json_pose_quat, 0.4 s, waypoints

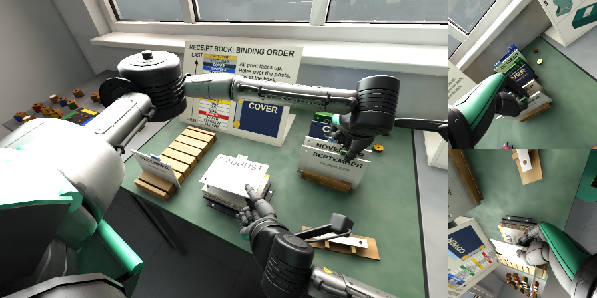R 372 209 837, 57 82 -4, 5 -8 -100, 0, tips 15 40 124, 23 54 125, 7 53 125, -10 42 56, -22 42 51. L 561 59 868, 0 1 -100, -99 -16 -1, 0, tips 15 -40 124, 24 -53 125, 6 -54 125, -10 -40 63, -21 -39 57. Base. Head 38 36. Camera 152 54 1240, 52 50 -70, 60 -79 -12
{"right": {"position": [0.372, 0.209, 0.837], "rotation": [0.651, -0.697, 0.184, -0.238], "gripper": 0.000, "thumb": [0.015, 0.040, 0.124], "index": [0.023, 0.054, 0.125], "middle": [0.007, 0.053, 0.125], "ring": [-0.010, 0.042, 0.056], "little": [-0.022, 0.042, 0.051]}, "left": {"position": [0.561, 0.059, 0.868], "rotation": [0.007, -0.762, 0.647, 0.003], "gripper": 0.000, "thumb": [0.015, -0.040, 0.124], "index": [0.024, -0.053, 0.125], "middle": [0.006, -0.054, 0.125], "ring": [-0.010, -0.040, 0.063], "little": [-0.021, -0.039, 0.057]}, "base": [0.000, 0.000, 0.000], "head": [0.663, 0.623]}

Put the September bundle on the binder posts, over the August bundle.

{"right": {"position": [0.373, 0.210, 0.833], "rotation": [0.638, -0.708, 0.178, -0.244], "thumb": [0.018, 0.062, 0.115], "index": [0.021, 0.043, 0.121], "middle": [0.006, 0.043, 0.120], "ring": [-0.010, 0.042, 0.057], "little": [-0.021, 0.041, 0.051]}, "left": {"position": [0.561, 0.058, 0.879], "rotation": [0.007, -0.762, 0.648, 0.004], "thumb": [0.017, -0.061, 0.115], "index": [0.021, -0.043, 0.121], "middle": [0.005, -0.046, 0.120], "ring": [-0.009, -0.040, 0.058], "little": [-0.021, -0.039, 0.053]}}
